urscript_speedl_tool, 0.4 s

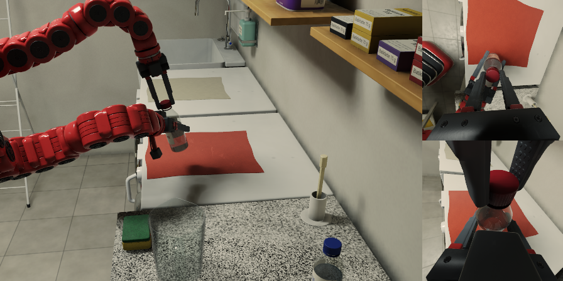R -107 566 1180, 35 49 80, 94 -21 -28, 55. L -135 468 1159, 23 97 6, 92 -24 31, 30. Camera 688, 0 46 89, 100 0 0

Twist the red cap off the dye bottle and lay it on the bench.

speedl(in_tool([0.000, 0.000, 0.000, 0.00, 0.00, 0.00]), a=5) # right
rq_move(111) # right
speedl(in_tool([0.002, 0.001, -0.001, 0.02, 0.01, -1.99]), a=5) # left
rq_move(253) # left
